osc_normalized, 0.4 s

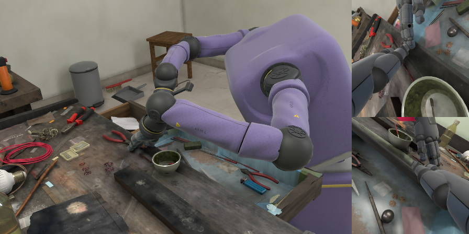R 540 279 -12, -21 17 -96, 50 87 4, 27, tips 52 88 63, 26 131 83, 7 131 83. L 576 442 6, 5 20 -98, -62 78 13, 26, tips 52 -88 63, 26 -130 85, 7 -130 85. Camera 421 1183 525, 9 -88 -46, -100 -6 -8

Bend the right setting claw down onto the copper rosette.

[0.016, 0.012, 0.006, -0.004, 0.004, -0.014, 0.74, 0.000, 0.000, 0.000, 0.000, 0.000, 0.000, 0.000, 0.000, 0.000, -0.008, -0.011, -0.002, -0.003, -0.005, -0.012, 0.38, 0.000, 0.000, 0.000, 0.000, -0.006, -0.006, 0.000, 0.000, 0.000]
